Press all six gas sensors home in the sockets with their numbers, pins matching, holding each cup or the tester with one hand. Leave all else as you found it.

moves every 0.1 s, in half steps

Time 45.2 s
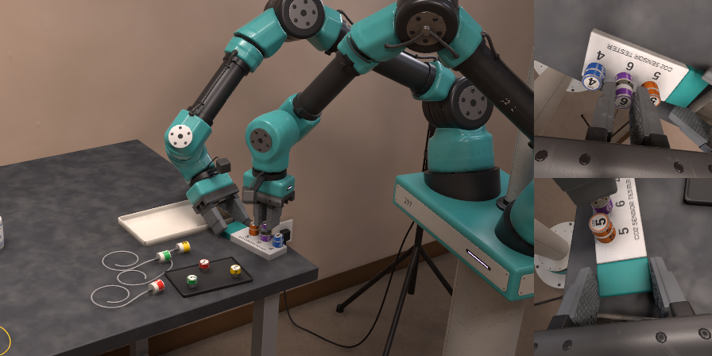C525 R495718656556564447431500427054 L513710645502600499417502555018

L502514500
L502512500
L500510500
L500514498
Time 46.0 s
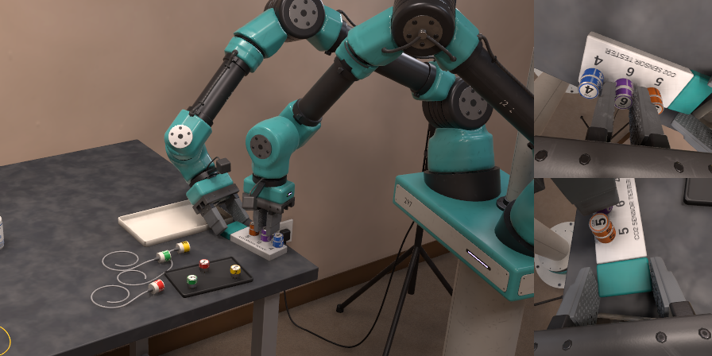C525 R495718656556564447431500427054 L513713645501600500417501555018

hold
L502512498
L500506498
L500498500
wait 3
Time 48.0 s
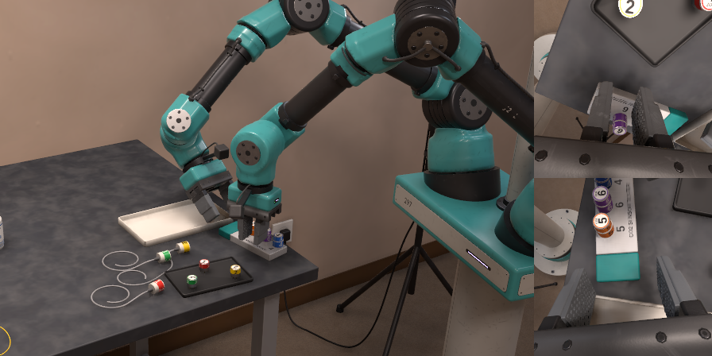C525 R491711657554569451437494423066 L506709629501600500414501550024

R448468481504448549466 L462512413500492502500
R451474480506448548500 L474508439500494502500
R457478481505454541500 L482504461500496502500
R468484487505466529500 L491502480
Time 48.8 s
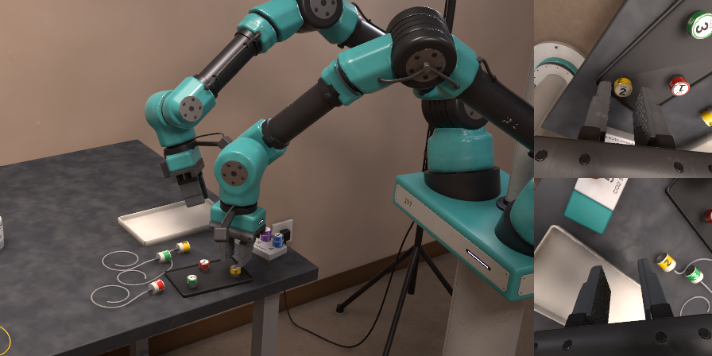C525 R477702652534592478489481402032 L498712611500600500411500545026

hold
hold
L502512502
L501522504
L502526502
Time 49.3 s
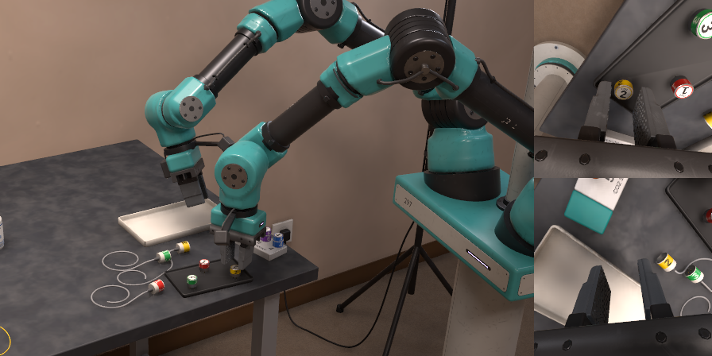C525 R477702652534592478488481402032 L498714611500600500411500545026

L500522500500498500473
L500514500
L500506502
hold
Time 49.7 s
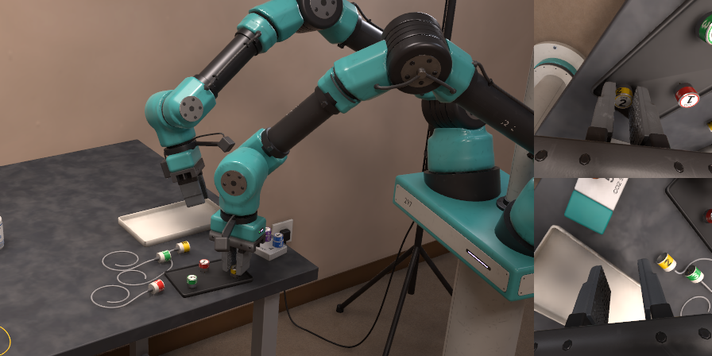C525 R477702652534592478488481402032 L498717611500600500410500544018

R498502498500498500500
R495506491501492504500
R491510482502486511500 L500500500
R485518469505474519500 L500488500
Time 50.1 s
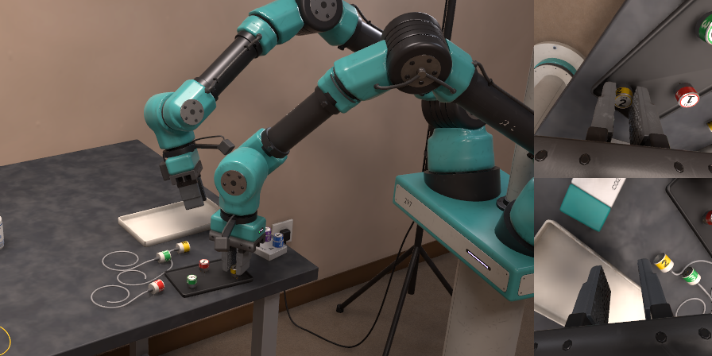C525 R476703650531593481495482402032 L498717611500600500410500544018

R479524458506464525500 L502468502502500502500
R474530447507456532500 L511444508507498509500
R471534443509450534500 L522432516512496516500
R473532445509452532500 L537440524520492528500
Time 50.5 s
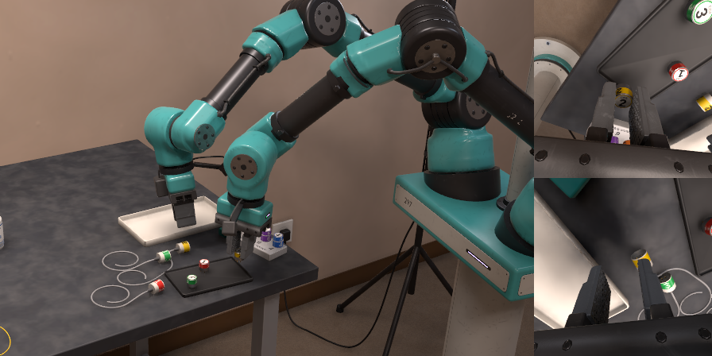C525 R470710639515599494529490405032 L501706613493600504410492543018

R477528454508460526500 L543456531525488534500
R483518465505470519500 L536470526522490528500
R489514478504480513500 L525482518515494519500
R493506491 L513492508507496509500
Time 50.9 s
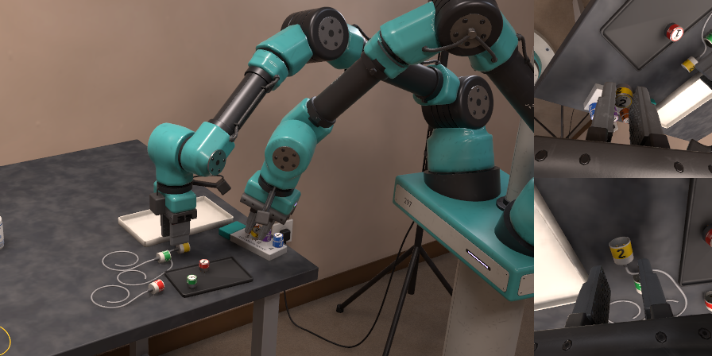C525 R467714632502600500550499413032 L507700618474595517411470535018

hold
hold
hold
R502510500500498502500
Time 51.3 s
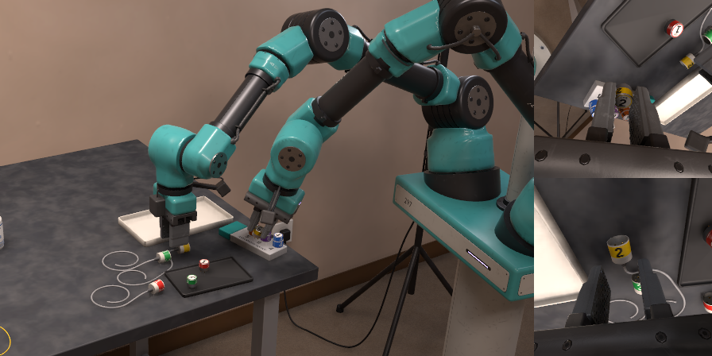C525 R466714631500600500551500414032 L509699619472594518411467533018

R502522500
R502526500
R500526500
R500522500
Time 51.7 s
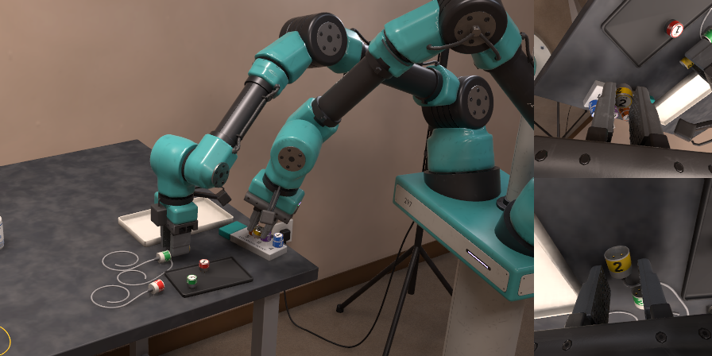C525 R467720632500600500552500415032 L509699619472594518411467533018

R500518500500500500468
R500510500
hold
hold
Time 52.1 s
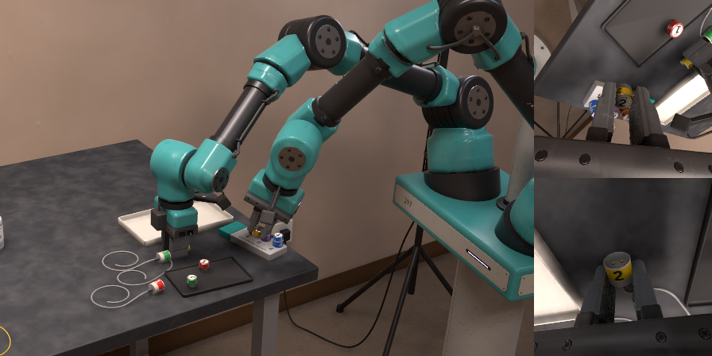C525 R467722632500600500552500415021 L509699619472594518411467533018

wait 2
R500498500
R500482500498502498500
R504468499499508494500
R514468498497526483500
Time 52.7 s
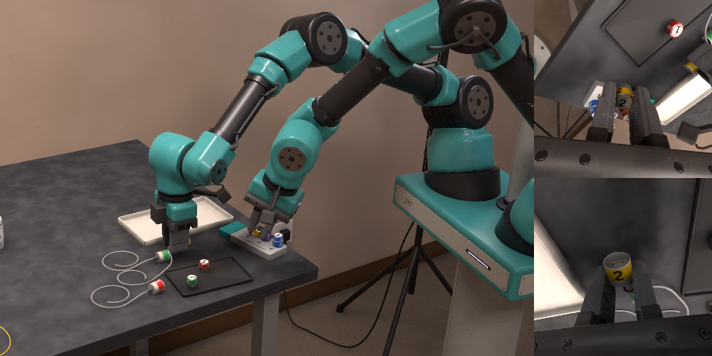C525 R467718631502600499550499413021 L509699619472594518411467533018

R525480496495544469500
R532486493495556459500
R536488492494560450500 L498500502502500502500
R538486492495558444500 L483496507503498505500
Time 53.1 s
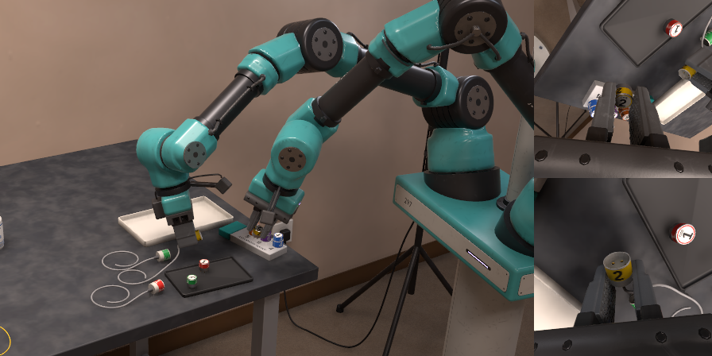C525 R474714630527596490511486402021 L508699619471594518412466533018

R538488492494554440500 L465492515505498507500
R538486492494552436500 L445488523508496511500
R538486492495546432500 L432484529510494516500
R536488492497536435500 L441486525508494515500
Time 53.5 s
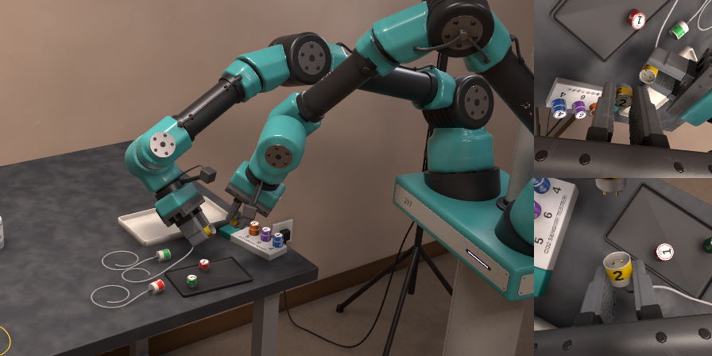C525 R483711628563571468464490407021 L496696624462590523414456527018

R532490493495528442500 L459490518506496511500
R523492496495518457500 L478496509
R515494496497512469500
hold
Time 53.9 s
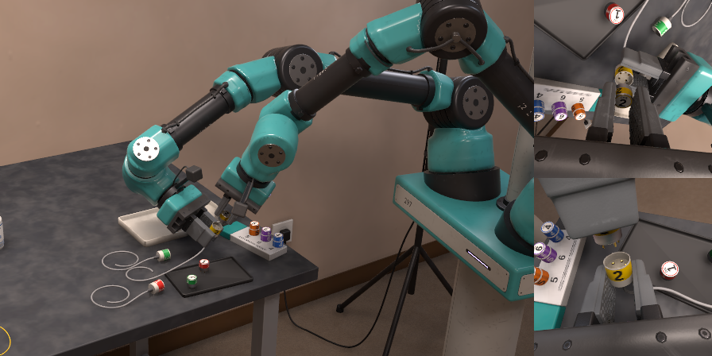C525 R487709627576550458451500413021 L492695626458588524415453525018

hold
R502500500
hold
R500500500
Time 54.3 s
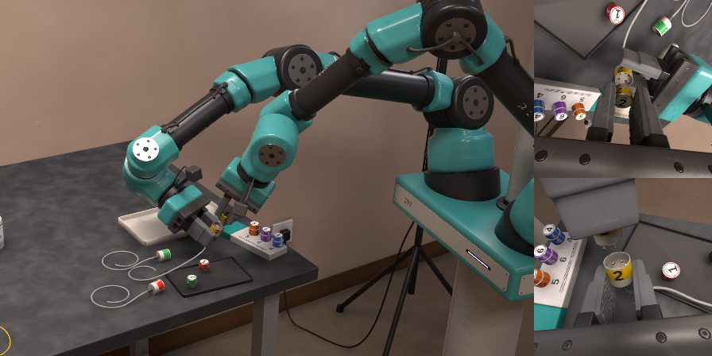C525 R487709627576550458451500413021 L492695626458588524415453525018

hold
hold
L494506501500500498500
L489514502501500496500
L489518504499500496500
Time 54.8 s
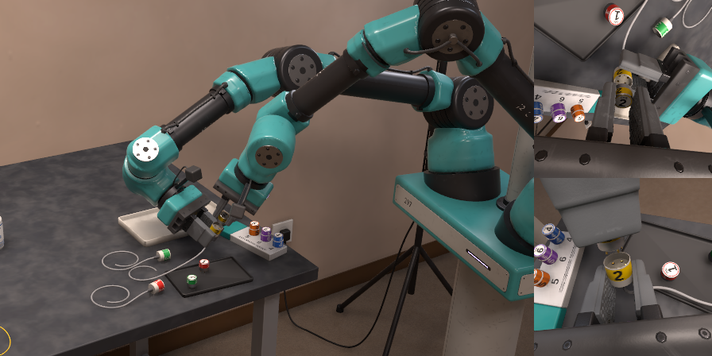C525 R487709627576550458451500413021 L491697626460588524415454525018

L491516505
L493514505
L495512503
L497512504
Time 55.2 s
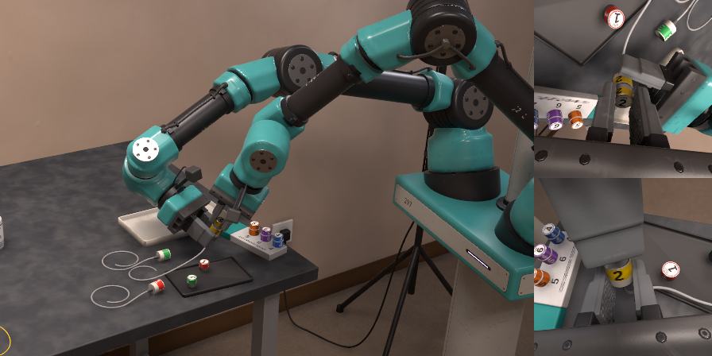C525 R487709627576550458451500413021 L489700627460589524414455526018

R500498500500500498500 L497516504
L495518503
L495520505500500498500
L497520506
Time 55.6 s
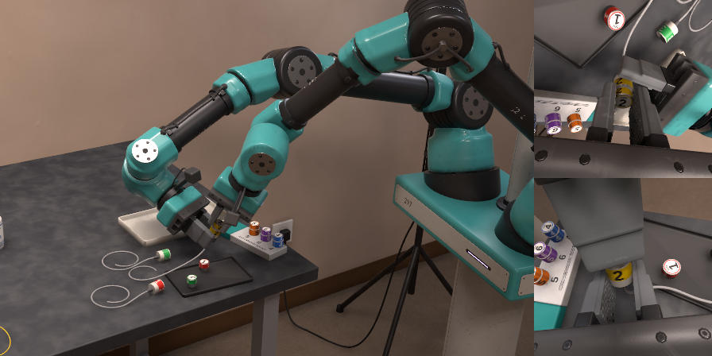C525 R487710627576550458451501413021 L489701627460589524414455525018

R503492496 L497518504
hold
L497510504
L500498500
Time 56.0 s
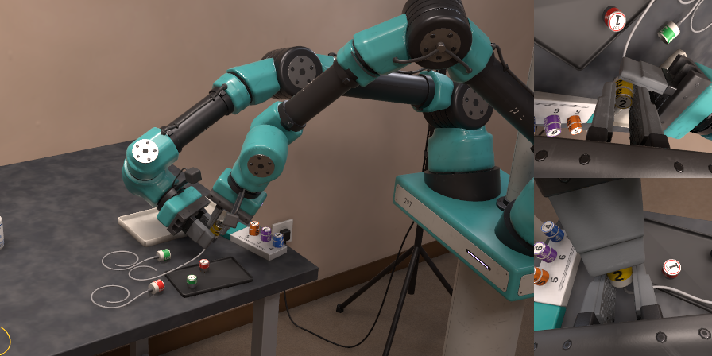C525 R487710627576550458452501413021 L489702627461589524414455525018

L503490496
L503490496
hold
hold
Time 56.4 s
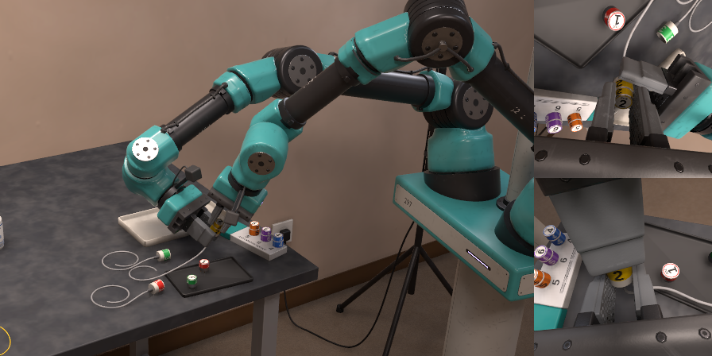C525 R487709627576549458452500413021 L489701627461589524414456526018

hold
L500498500500500500510
L500500500500500500505
L500502500
L500500500
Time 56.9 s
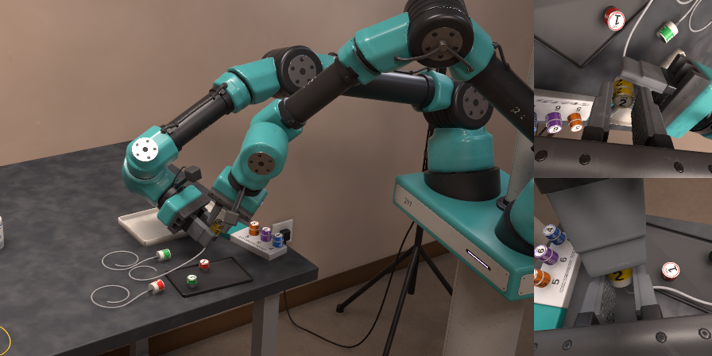C525 R487709627576549458451500413021 L489701627461589524414456526023

L505488497
R500500500500500502500 L516476490
R496502501500496510500 L538480480494506497500
R489504502501492520500 L562494470489514492500
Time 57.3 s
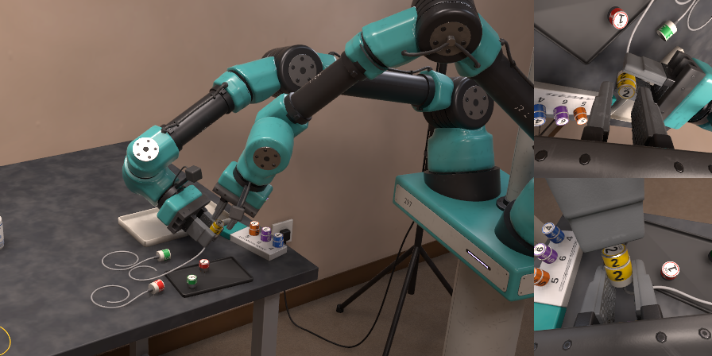C525 R487710627575552459452499412021 L493698625462590523414457528023

R483506505502486535500 L581508461486522490500
R476508508504478549500 L597518453484526487509
R470510507504468560500 L603524452484528487500
R466510509506460562500 L601524452486526488500
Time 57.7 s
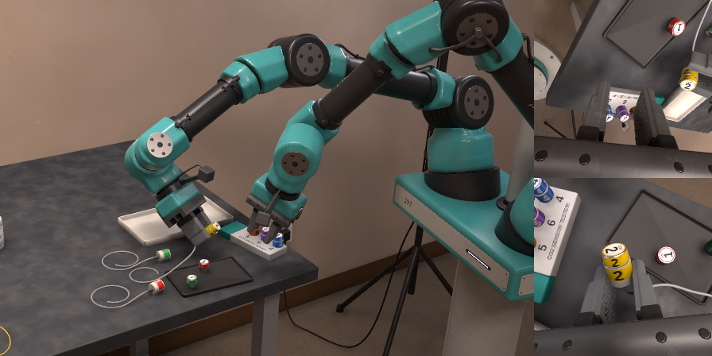C525 R482711628560575471469487406021 L512701615473595518418468547032

R464510510506454562500 L588522458488524488500
R466510509504450560500 L571518465490520488500
R466512509505446556500 L551512476493514491500
R466510507506444552500 L533506483495508495500
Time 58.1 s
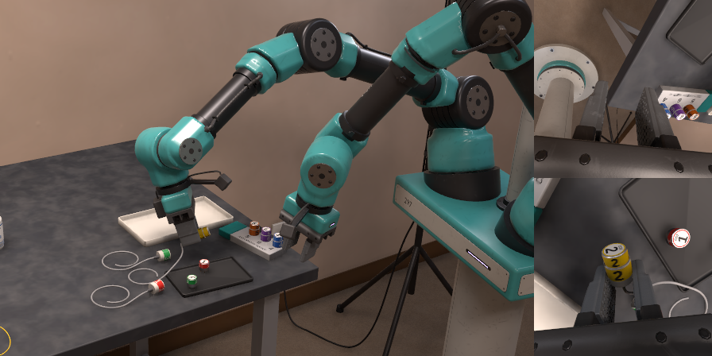C525 R474714630529595490511486402021 L528704607483597515424478561032

R470510507505444545500 L515504492
R475510506504448537500
R479520505504462527500
R488528502503476517500 L500500500
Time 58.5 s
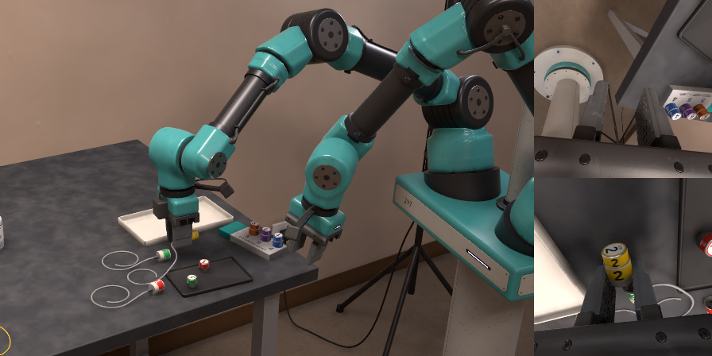C525 R469717632504600499548497412021 L530705606484598514425479563032

R496530501503488509500
R498526502499496504511
R500516502
R500506502
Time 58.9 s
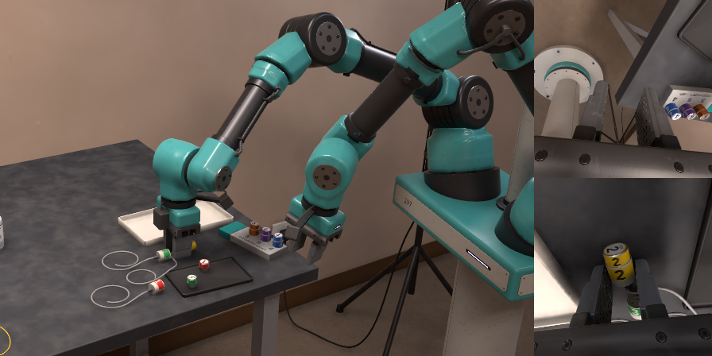C525 R468722632500600500553500415027 L530705606484598514425479562032

hold
hold
hold
R500496500
R500482500
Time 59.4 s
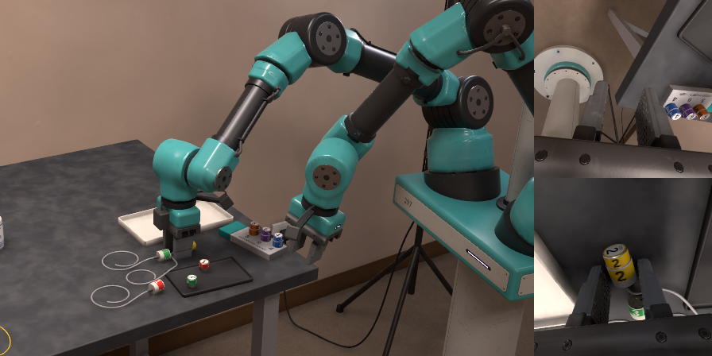C525 R468722632500600499552500415032 L530705606484598514425479562032

R501466494
R508458473502492498500
R517460444502480498500
R525474411502470500500
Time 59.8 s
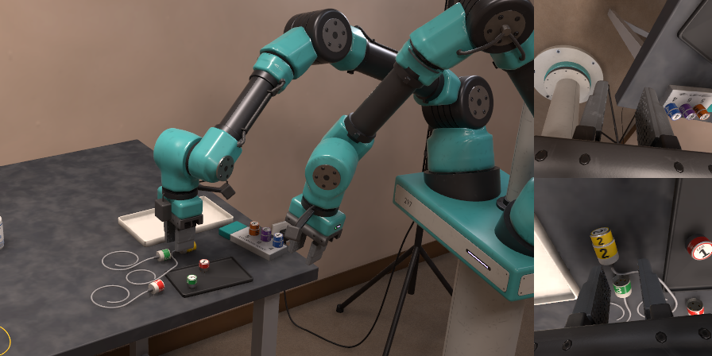C525 R470714626500600500558500419032 L530705606484598514425479562032

R530488393502466500495
R530496393500466500500
R525498411498470500500
R519500434498480500500
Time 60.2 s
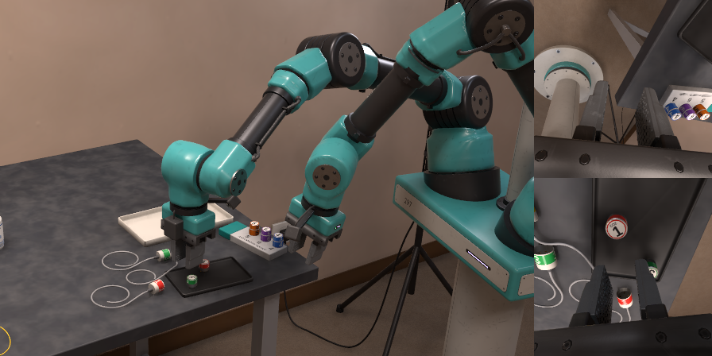C525 R475712607500600500575500433027 L530705606484598513425479562032

R511500457500488500500
R503498480500494500500
R501500494
hold
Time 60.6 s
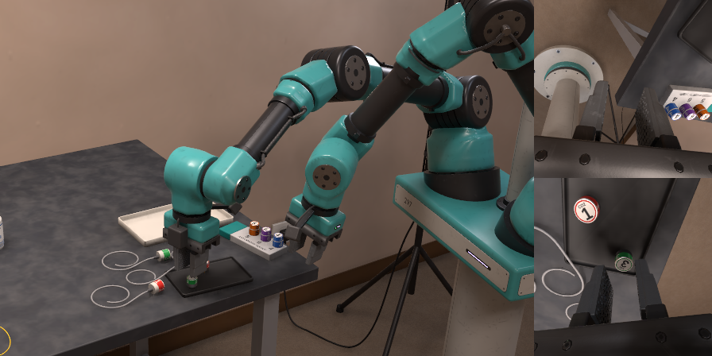C525 R477712599500600500580500440027 L530705606484598514425479562032

hold
R502512500500498502500
R504522501
R502526500
